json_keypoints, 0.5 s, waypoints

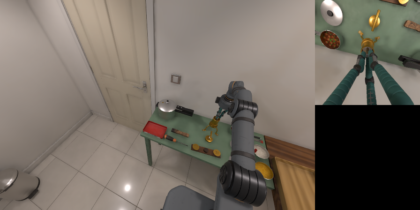R 755 9 193, 8 1 -100, -86 51 -6, 11. Base. Camera 14 202 922, 64 29 -71, 41 -91 0
{"arm": {"points": [746.0, 7.9, 312.5, 768.7, 0.8, 193.8, 741.7, 16.9, 191.8]}, "base": [0.0, 0.0, 0.000]}

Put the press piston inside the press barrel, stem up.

{"arm": {"points": [745.6, 8.3, 298.7, 773.1, -1.6, 180.4, 737.3, 19.6, 177.7]}, "base": [0.0, -0.2, 0.000]}
